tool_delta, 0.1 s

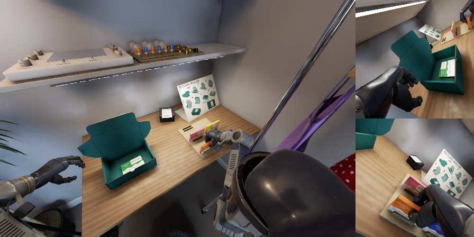R 189 579 456, -9 99 15, -51 -17 84, 9, tips 15 31 124, 22 54 125, 4 55 125, -12 55 123, -28 57 109. L -430 501 244, 11 93 35, -29 37 -88, 33, tips 14 -23 124, 21 -70 125, 4 -70 125, -13 -72 122, -28 -73 110. Base. Camera 651, 0 64 77, 100 0 0

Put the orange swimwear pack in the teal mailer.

R499500495500500501491t502519494i499491496m500495498r501496498l501499500 L500500500500500500499t500500499i500500500m500500500r500500500l500500500 B500500500
